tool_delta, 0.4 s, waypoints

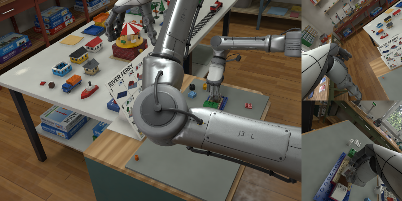R 255 879 1178, -2 100 -2, -42 -3 -91, 20, tips 16 34 134, 25 70 135, 8 70 135, -11 45 65. L -65 358 765, 0 100 0, 91 0 -42, 104, tips 9 10 133, 25 -112 135, 6 -113 135, -11 -113 131. Base. Camera 957, -4 60 80, 100 6 0

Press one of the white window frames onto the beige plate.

R500501478500500500492t501505500i501495501m499495500r500498506 L500500500 B500500500
